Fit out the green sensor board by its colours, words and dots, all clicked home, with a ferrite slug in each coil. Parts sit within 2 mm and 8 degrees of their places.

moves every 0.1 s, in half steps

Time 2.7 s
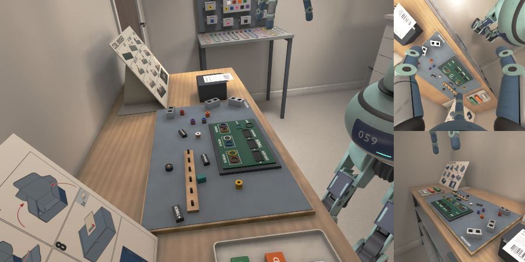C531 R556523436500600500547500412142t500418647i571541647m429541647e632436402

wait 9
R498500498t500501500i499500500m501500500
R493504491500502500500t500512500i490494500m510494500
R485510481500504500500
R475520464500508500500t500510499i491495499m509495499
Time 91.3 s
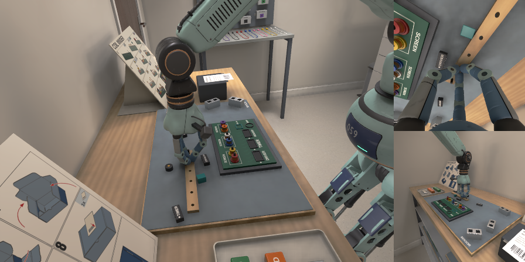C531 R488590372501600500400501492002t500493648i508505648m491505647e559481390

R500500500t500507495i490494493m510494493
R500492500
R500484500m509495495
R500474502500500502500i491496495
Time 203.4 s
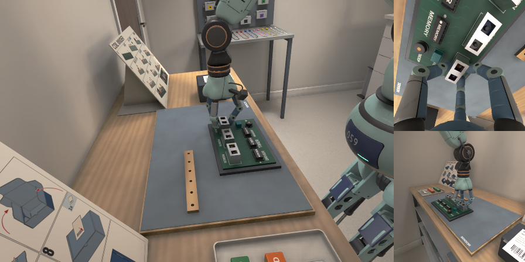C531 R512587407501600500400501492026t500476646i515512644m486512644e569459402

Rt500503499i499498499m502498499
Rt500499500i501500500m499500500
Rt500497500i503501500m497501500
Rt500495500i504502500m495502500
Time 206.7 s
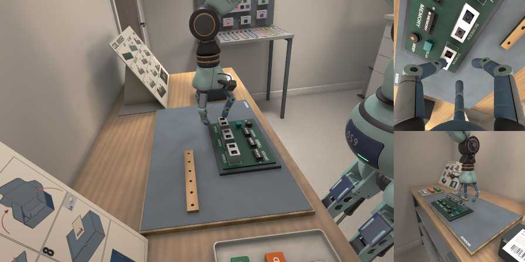C531 R505579407500600500400500493059t500462646i532519647m467519647e570459401

R508476501t500495500
R516468501
R528464502
R538460503
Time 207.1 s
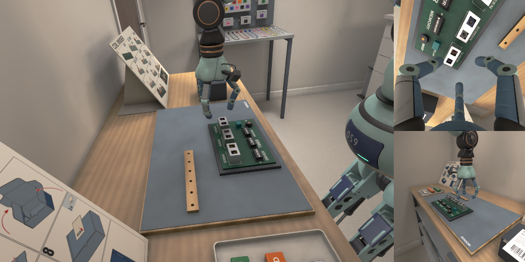C531 R508573407500600500400500493069t500457647i537521646m463521646e575455401

R550458504
R562458507
R574460508
R584460508
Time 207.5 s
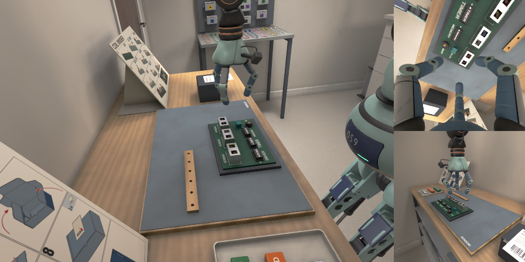C531 R522564408500600500400500493070t500457647i537521646m463521646e589446400

R592462509
R592464509
R576472508
R552482506
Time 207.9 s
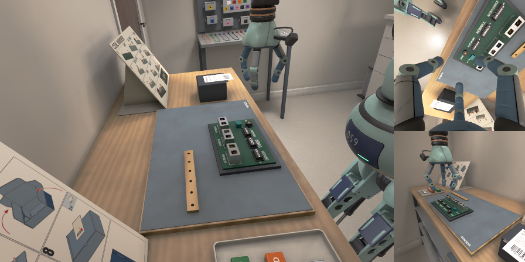C531 R540556410499600500400499493070t500457647i537521646m463521646e607439399

R524492502
R506498500
hold
hold
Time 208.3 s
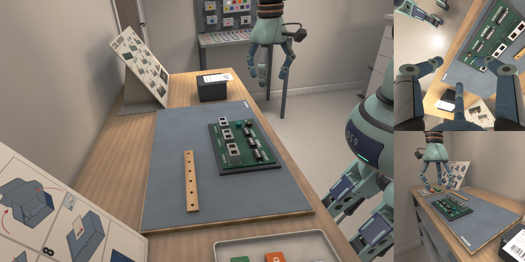C531 R544555410500600500400500493070t500457647i537521646m463521646e611438398

hold
hold
hold
hold
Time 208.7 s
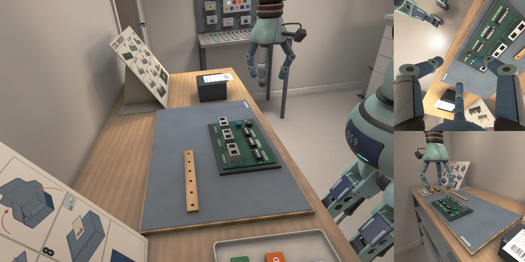C531 R544555410500600500400500493070t500457647i537521646m463521646e610438398

hold
hold
hold
hold
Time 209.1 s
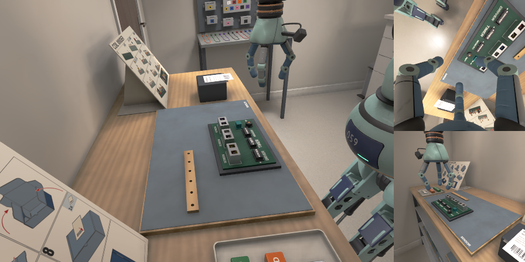C531 R544555410500600500400500493070t500457647i537521646m463521646e610438398

done
